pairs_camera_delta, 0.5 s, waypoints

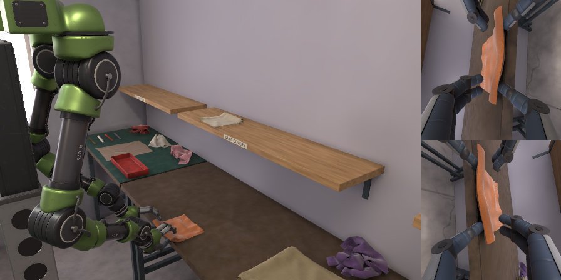R -162 384 1315, 49 7 87, 32 -94 -11, 25, tips 0 -21 144, 12 22 146, -12 22 146. L -230 352 1409, 93 28 26, -31 94 11, 24, tips 0 19 144, 12 -21 146, -12 -21 146. Base. Camera 1607, 0 -94 -33

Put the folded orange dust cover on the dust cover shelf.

R: position x=+3 y=-4 z=+1 rotation rx=-0.6 ry=-0.3 rz=+1.0 grip=+6 thumb thumb_x=+0 thumb_y=-4 thumb_z=+2 index index_x=+0 index_y=+2 index_z=+1 middle middle_x=+0 middle_y=+3 middle_z=+1 | L: position x=+4 y=-5 z=+0 rotation rx=-0.5 ry=-0.3 rz=+1.0 grip=+8 thumb thumb_x=+0 thumb_y=+6 thumb_z=+2 index index_x=+0 index_y=-3 index_z=+1 middle middle_x=+0 middle_y=-3 middle_z=+1 | base forward=+0 left=+0 turn_left=+0.0
